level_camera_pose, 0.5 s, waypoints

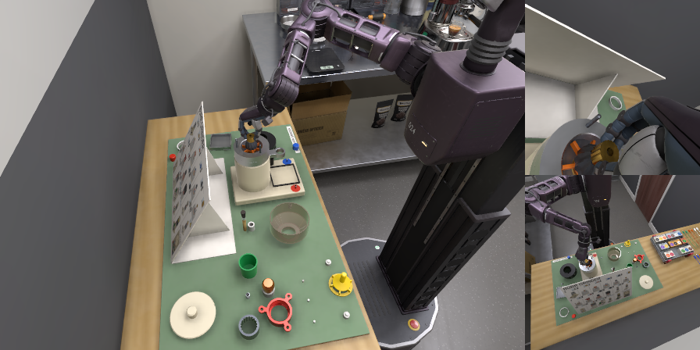R -49 628 754, -1 100 0, -88 0 47, 16, tips 12 25 104, 20 54 105, 5 53 105, -8 35 48, -18 35 43. Base. Camera 1665, -2 73 69, 100 2 0
R488657439499600500412500547016t500500500i500500500m500500500r500500500l500500500 B500500500

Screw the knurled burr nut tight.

R488657438499600500469500595002t503523491i498488496m500489495r500500499
